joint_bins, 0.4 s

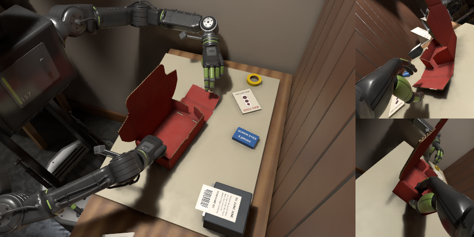R joints 66 19 -70 82 97 -62 -45, 464 65 48, -4 16 -99, -10 98 17, 4, tips 17 41 124, 23 61 125, 7 59 124, -10 44 57, -22 42 51. L joints 17 64 -8 75 127 -69 -76, 478 410 74, 28 -41 -87, -49 72 -49, 59, tips 15 -10 124, 24 -84 125, 6 -84 125, -10 -40 66, -21 -39 59. Torso joints 355. Base. Camera 809 -256 895, -34 47 -81, 84 54 -3

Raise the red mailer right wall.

128 128 128 129 128 128 128 0 128 128 128 128 128 128 128 128 128 128 128 128 128 128 128 123 119 126 130 123 135 123 158 128 128 128 128 128 128 128 128 128 128 128 128 128 128 128 128 128 128 128
